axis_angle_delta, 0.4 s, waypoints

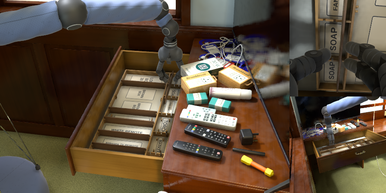R 1015 26 786, -1 1 -100, -95 31 1, 22, tips 0 -23 177, 15 21 178, -15 21 178. Base. Camera 807 -1457 1823, 4 79 -61, 99 -10 -7

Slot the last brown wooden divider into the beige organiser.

position: -0.5 0.3 -2.7; rotation: -0.07 1.00 0.05 1.7; gripper: 2.5; thumb: 0.0 -0.2 0.0; index: 0.0 0.0 0.0; middle: 0.0 0.0 0.0
base: 0.0 0.0 0.0
